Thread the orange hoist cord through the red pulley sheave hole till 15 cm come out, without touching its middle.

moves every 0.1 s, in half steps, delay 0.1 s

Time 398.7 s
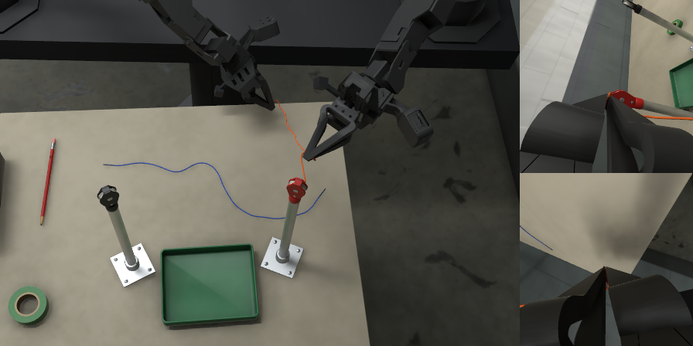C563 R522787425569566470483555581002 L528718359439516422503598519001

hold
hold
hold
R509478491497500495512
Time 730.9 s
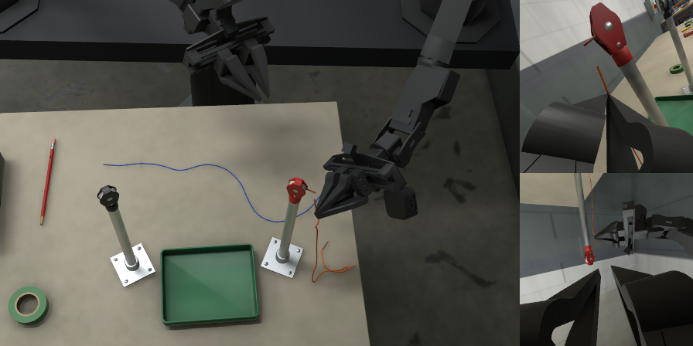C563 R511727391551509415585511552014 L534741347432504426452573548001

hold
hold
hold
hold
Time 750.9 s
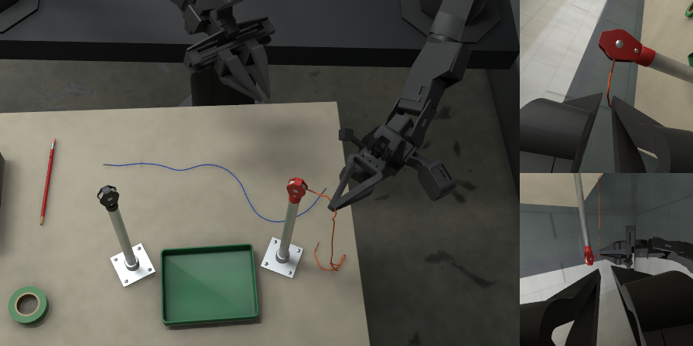C563 R512727391551509415585511552014 L538728345439505421495599511012

L499434530
L491436540488500506500
L481444541
L473458536490502507500
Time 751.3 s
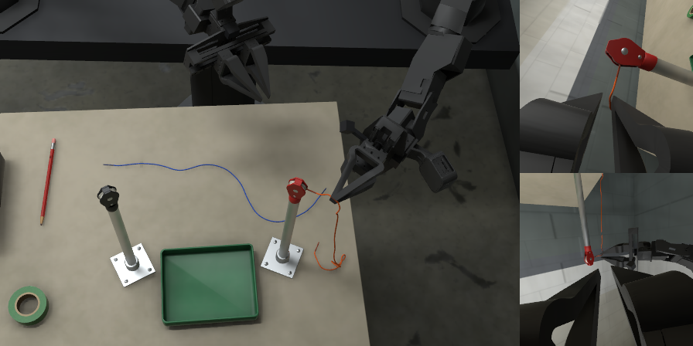C563 R512727391551509415585511552014 L537725348439503421494599508012

L475470526
L484476517494502505500
L489478510
L493478508
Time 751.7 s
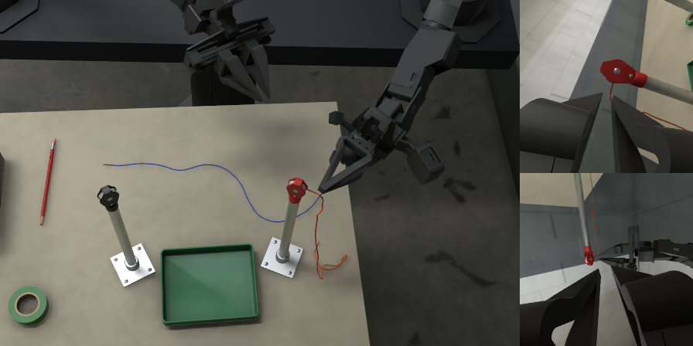C563 R512727391551509415585511552014 L534726351438502421493599508012

L494478505
L494478505496500502500
hold
hold
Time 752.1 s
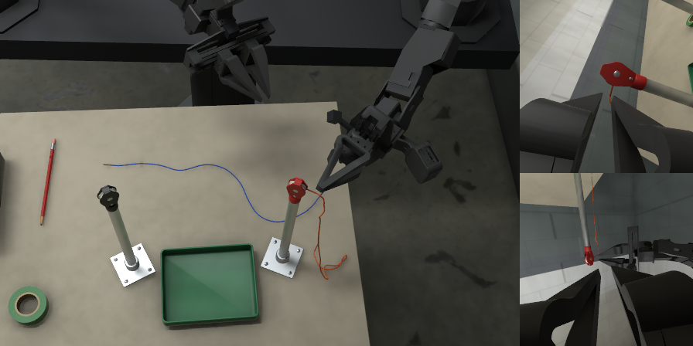C563 R512727391551509415585511552014 L533726351439502421493599508012

hold
hold
hold
hold
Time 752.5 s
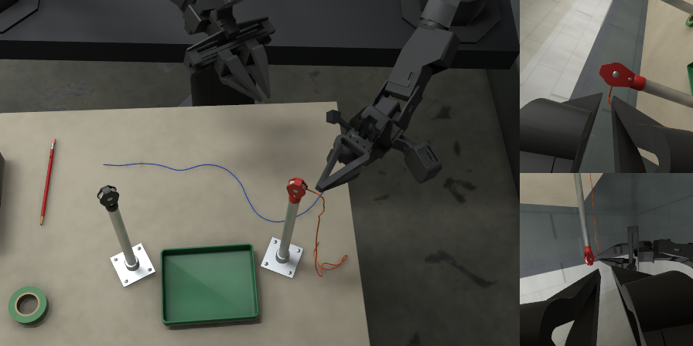C563 R512727391551509415585511552014 L533726351439502421493599508012

hold
hold
hold
hold
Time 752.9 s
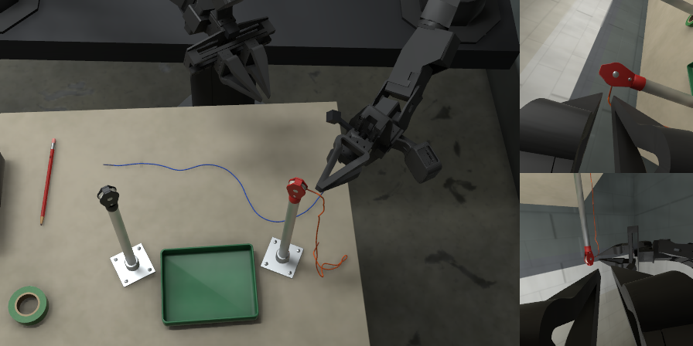C563 R512727391551509415585511552014 L533726351439502421493599508012

hold
L499474503
L498472501495500503500
L497470499
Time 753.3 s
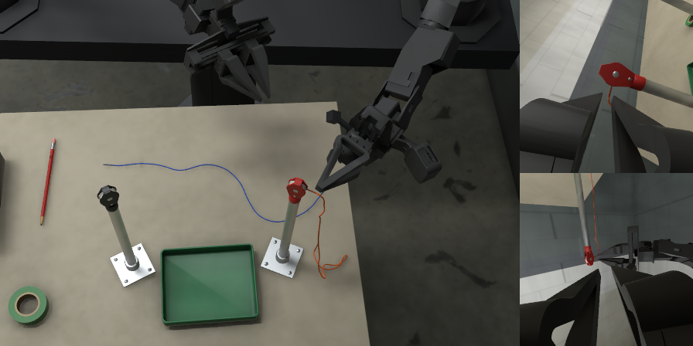C563 R512727391551509415585511552014 L533726351439502421493599508012

L496468497
L493470495
L491472491
L488478490
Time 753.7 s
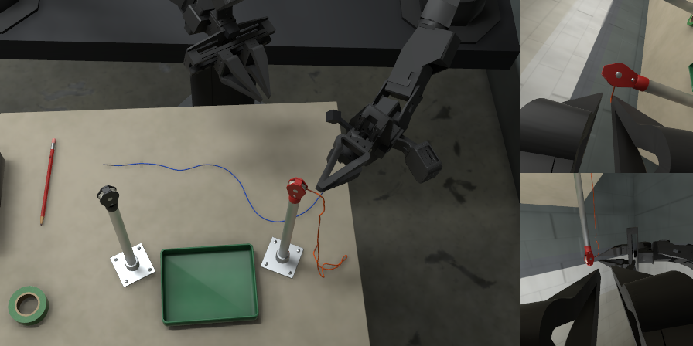C563 R512727391551509415585511552014 L533725350439501421492599508012

L486482489
L485482492
L485482492
hold
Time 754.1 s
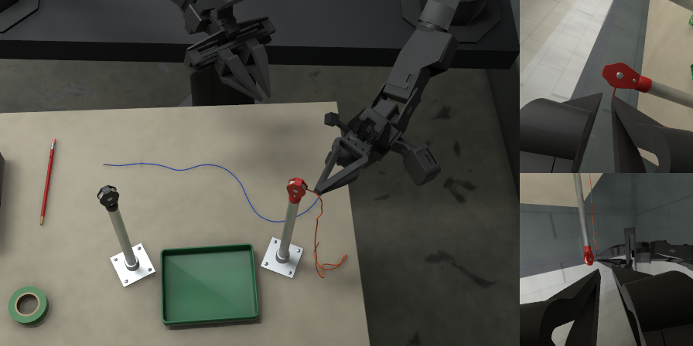C563 R512727391551509415585511552014 L532725349439501421492599508012

L486482494
L486482494
R498470501 L501472502495500503500
hold
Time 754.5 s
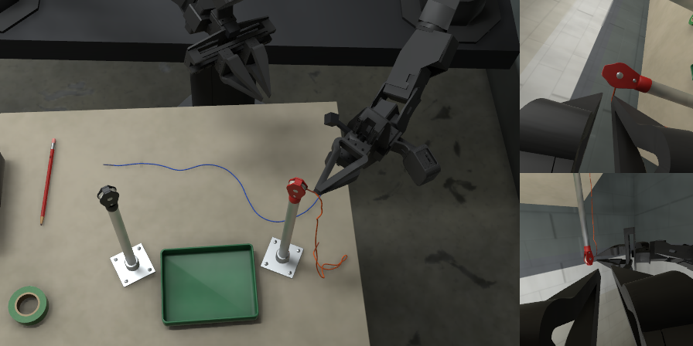C563 R512727391551509415585511552014 L532725349439501421493599508012

R498470501497500495500
hold
R498468501
L502472504
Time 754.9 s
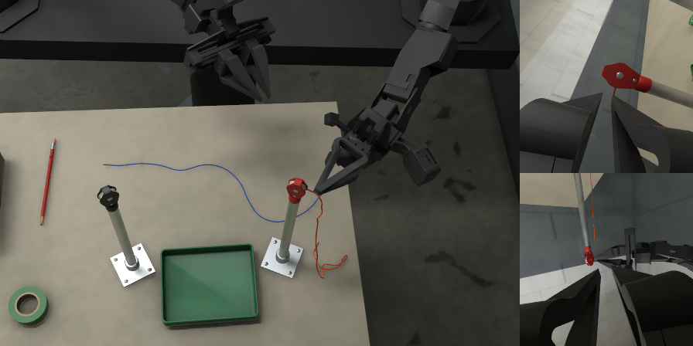C563 R512727391551510415585511552014 L532725349439502421493599508012

hold
L504472507
hold
L505470509
hold
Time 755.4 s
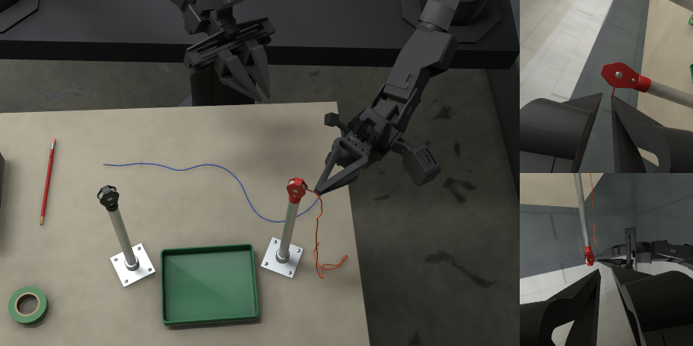C563 R512727391551510415585511552014 L532725350439502421493599508012

hold
hold
hold
hold
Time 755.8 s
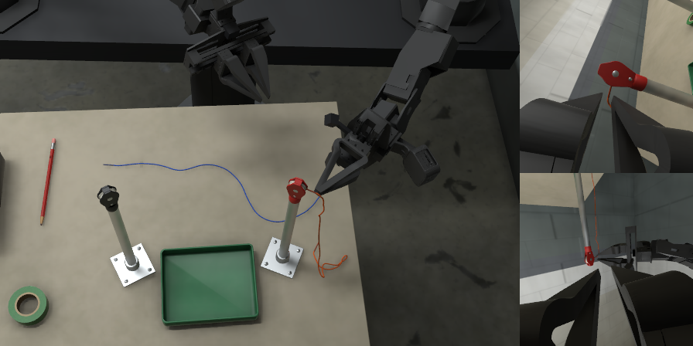C563 R512727391551510415585511552014 L533726350439502421493599508012

hold
hold
hold
hold
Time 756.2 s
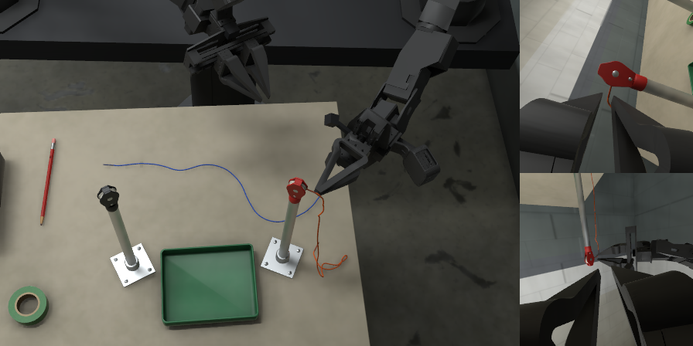C563 R512727391551510415585511552014 L533726350439502421493599508012

hold
hold
hold
hold
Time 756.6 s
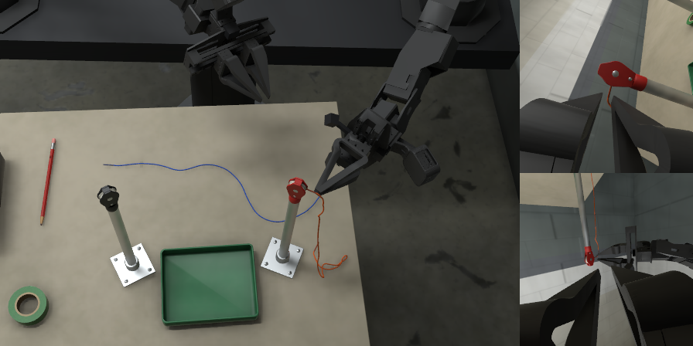C563 R512727391551510415585511552014 L533726350439502421493599508012

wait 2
L502462504
hold
L501466502
L500468500495500503500
L496470497
L494470496
L493472495
L490476494
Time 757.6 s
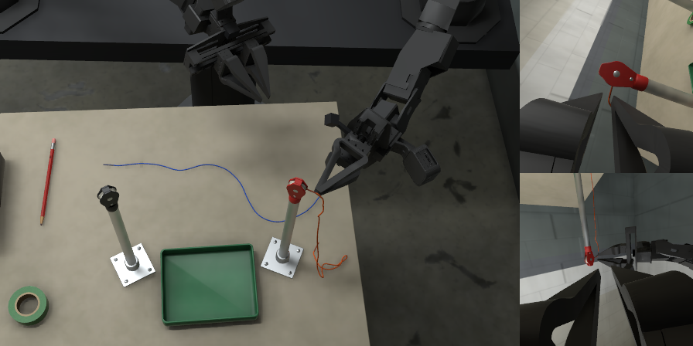C563 R512727391551510415585511552014 L533725349439502421493599508012

L489480496
hold
hold
hold
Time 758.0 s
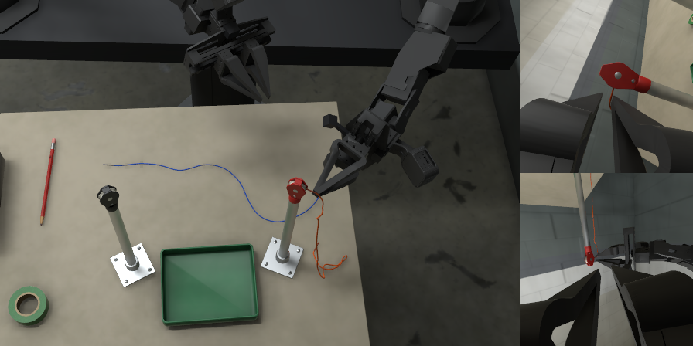C563 R512727391551510415585511552014 L532726349439502421492599508012

hold
L495476498495500503500
hold
hold
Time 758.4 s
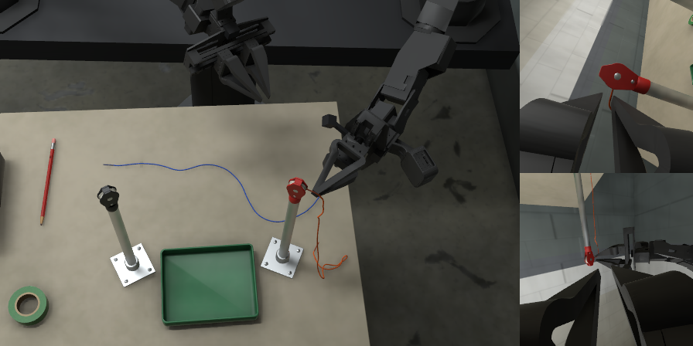C563 R512727391551510415585511552014 L532726349439502421492599508012

hold
L496476500
hold
hold
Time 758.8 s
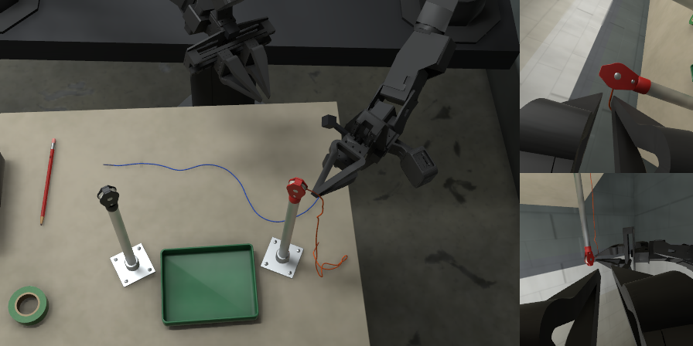C563 R512727391551510415585511552014 L532726349439502421492599508012

hold
hold
hold
hold
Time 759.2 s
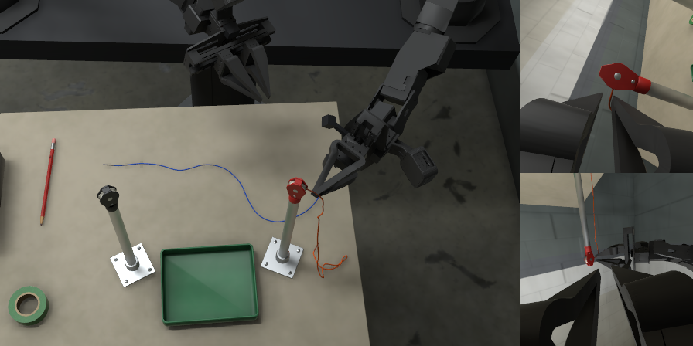C563 R512727391551510415585511552014 L532726349439502421492599508012

hold
hold
hold
hold
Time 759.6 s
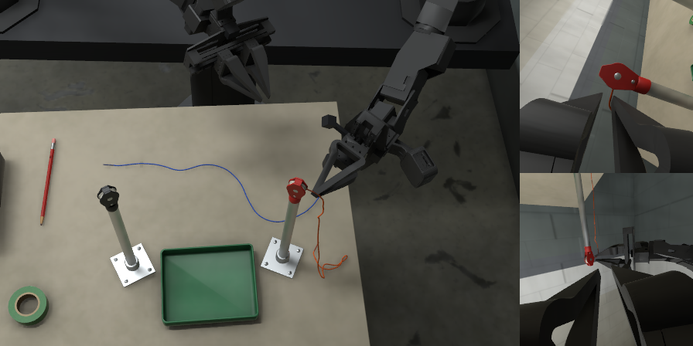C563 R512727391551510415585511552014 L532726349439502421492599508012

hold
hold
hold
hold
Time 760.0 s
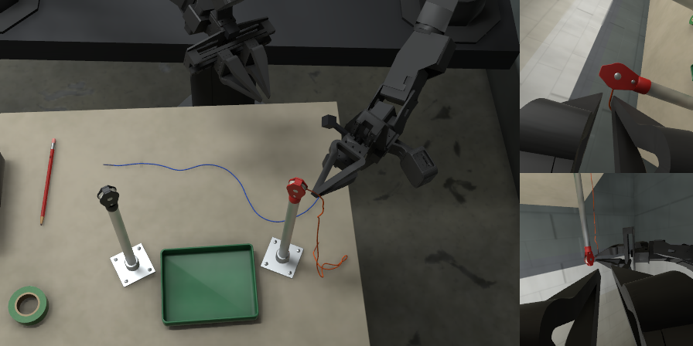C563 R512727391551510415585511552014 L532726349439502421492599508012

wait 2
L496476500495500503500
L497474499496500505500
L496474502
hold
L495476503
L493478504496500502500
hold
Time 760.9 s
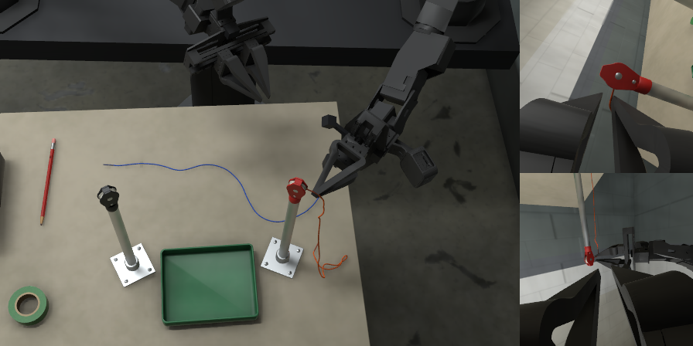C563 R512727391551510415585511552014 L532725349440501420491599508012

hold
L496478505
hold
hold
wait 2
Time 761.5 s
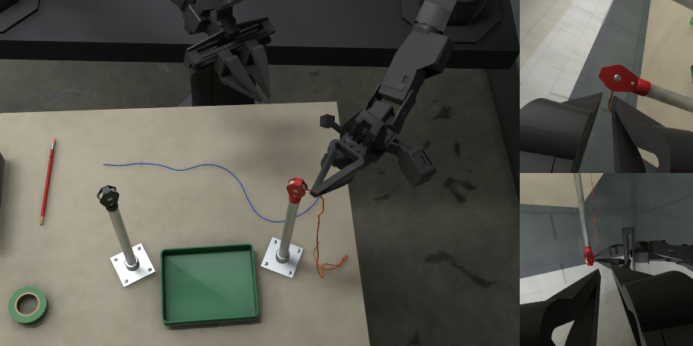C563 R512727391551510415585511552014 L531726349440502420491599509012

hold
L499478503
L499476503
L499476503495500503500
hold
L497476504
L496478505496500502500
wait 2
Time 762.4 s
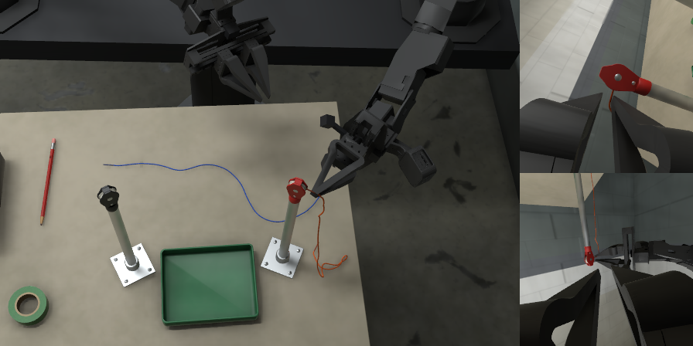C563 R512727391551510415585511552014 L531726349440502420491599509012

L496478505
L497478504496500502500
hold
hold
L497478504496500502488
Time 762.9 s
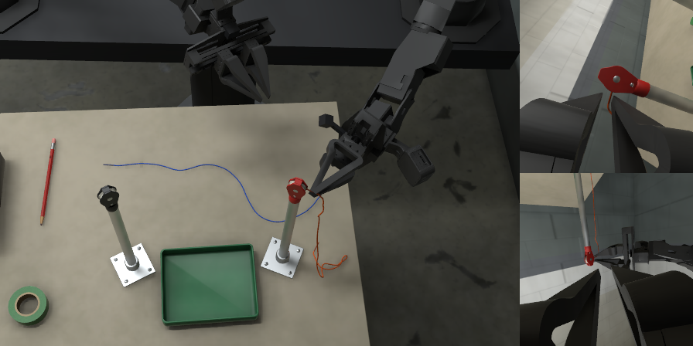C563 R512727391551510415585511552014 L531726349440502420491599509012

hold
L499472503
hold
hold
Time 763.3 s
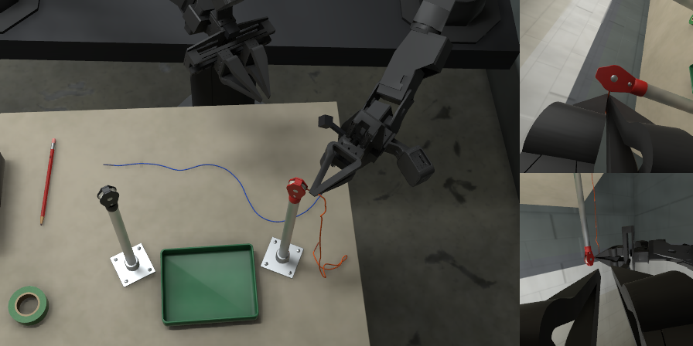C563 R512727391551510415585511552014 L531726349440503420492599509001

hold
hold
hold
hold
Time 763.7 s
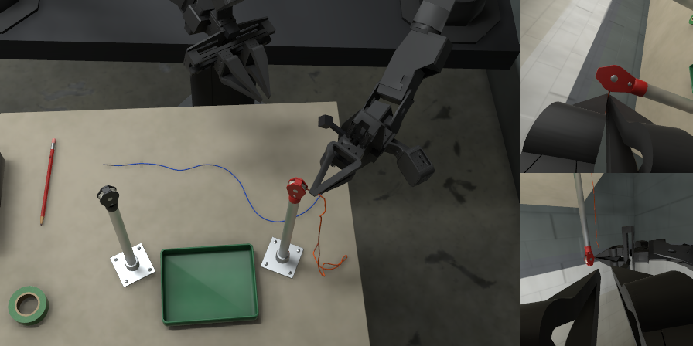C563 R512727391551510415585511552014 L531726349440503420492599509001

hold
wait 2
L515470495496496505500
L531470486496492505500
L549468477496490506500
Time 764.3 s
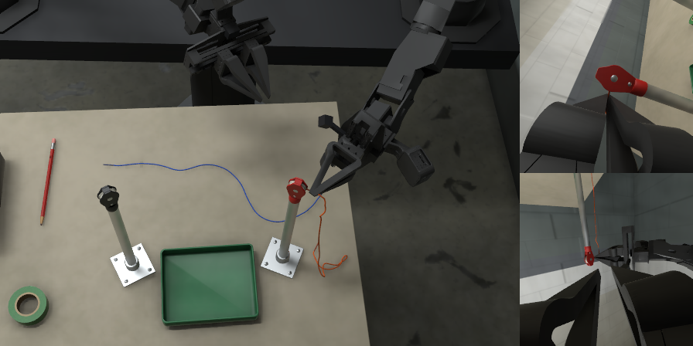C563 R512727391551510415585511552014 L531726349440503420492599509001

L565468469496486506500
L584466462497482508500
L598464455496480505500
L602458453487478497500
L602454453479480486500
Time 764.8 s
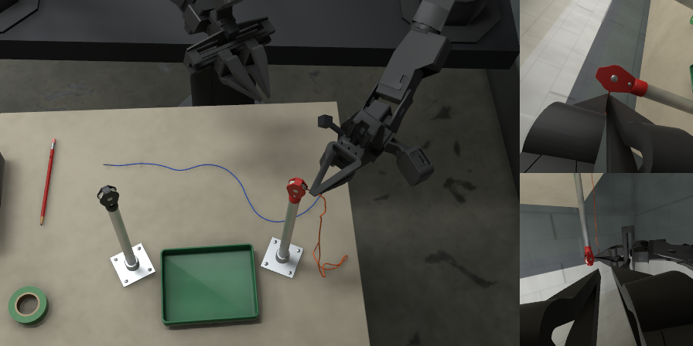C563 R512727391551510415585511552014 L531726349441502419492599509001

L602448453472480476500
L600442454467480470500
L598438455462482465500
L598434455463482467500
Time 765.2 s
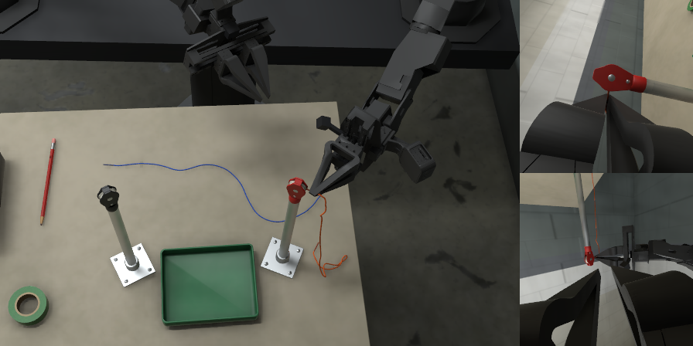C563 R512727391551510415585511552014 L531726349441502419507600498002

L598438455478480487500
L600444454492480506500
L602450453504478525500
L602456453513478534500
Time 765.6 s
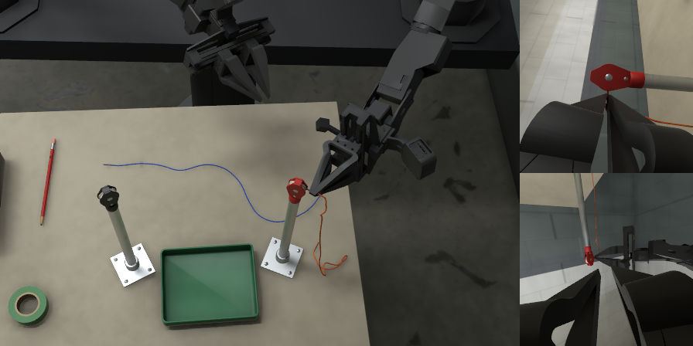C563 R512727391551510415585511552014 L531726349441502420509600496002

L602462453515478537500
L600466454517478538500
L600472454517478538500
L598476455520478539500
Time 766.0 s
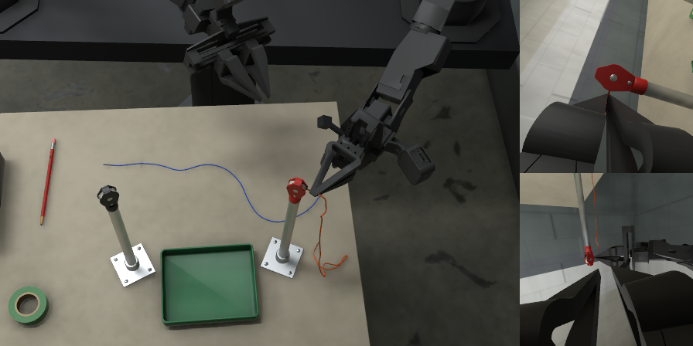C563 R512727391551510415585511552014 L531726349441502419492599509001

L596482455524478542500
L595484456524480542500
L595480454512480523500
L599474452496480500500
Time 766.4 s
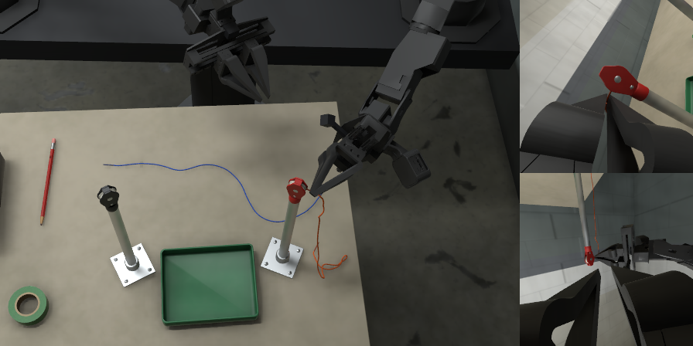C563 R512727391551509415585511552014 L531727349441502419476595520002

L600470454482480482500
L602464453477480476500
L602464453481480485500
L602464453488480495500
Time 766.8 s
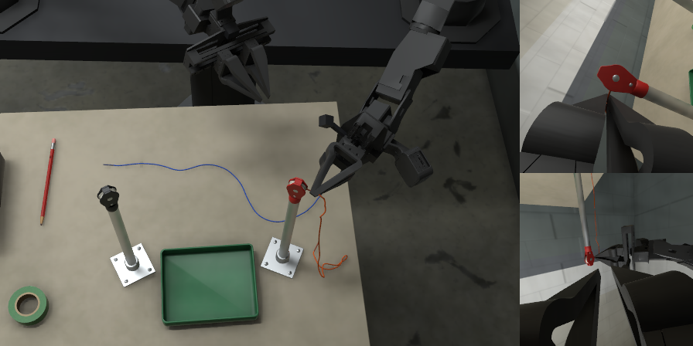C563 R512727391551509415585511552014 L531726349441502419489599511001

hold
hold
hold
hold
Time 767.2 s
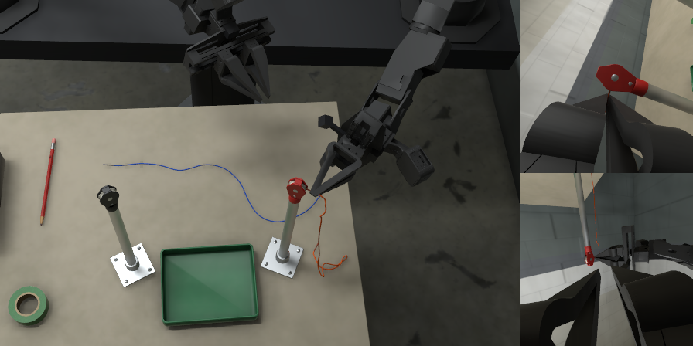C563 R512727391551509415585511552014 L531726349441502419490599510001

hold
hold
hold
L611466448496476506500
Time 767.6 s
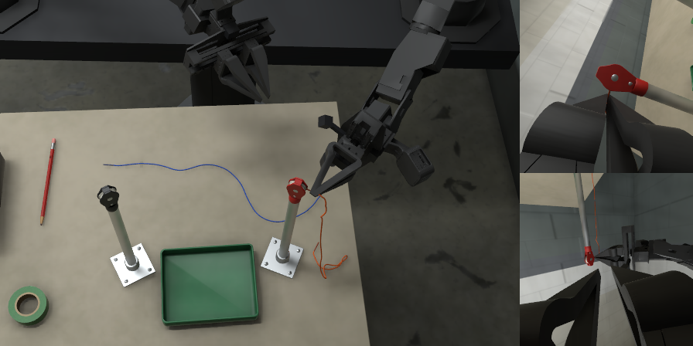C563 R512727391551509415585511552014 L531726349441502419490599510001

L621466443497474508500
L634466436498470510500
L644466434500468513500
L644472434507468523500
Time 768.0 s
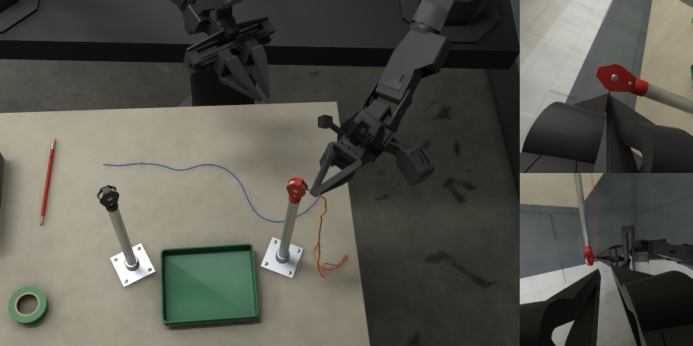C563 R512727391551509415585511552014 L531726349442502419490599510001

L642478435515468533500
L640484435524470542500
L636490437527470545500
L633496439528470546500
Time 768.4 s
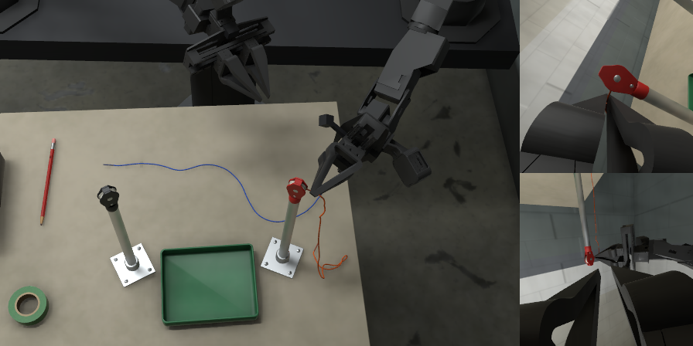C563 R512727391551509415585511552014 L531727349442502418475595520002

L630500438524472539500
L633494439514472522500
L636488437498472501500
L640482435486472482500
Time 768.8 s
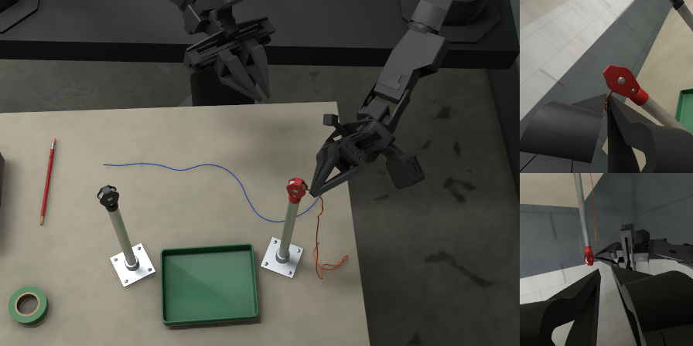C563 R512727391551509415585511552014 L531727349443503418466590527002

L642474435480472474500
L644468434477472473500
L644462434475472472500
L644456434473472473500
